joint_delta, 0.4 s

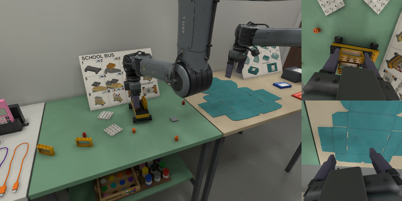R joints -42 9 -9 133 59 -91 -47, 170 -290 965, 0 0 -100, 0 -100 0, 94. L joints -9 0 -7 95 12 -86 63, 374 211 867, 0 0 -100, 93 -38 0, 63. Torso joints 630. Base. Camera -282 600 1332, 69 -51 -51, -60 -80 0

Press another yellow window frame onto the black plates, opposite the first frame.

R500500500500500500499500 L500500500500500500500515 B500500500
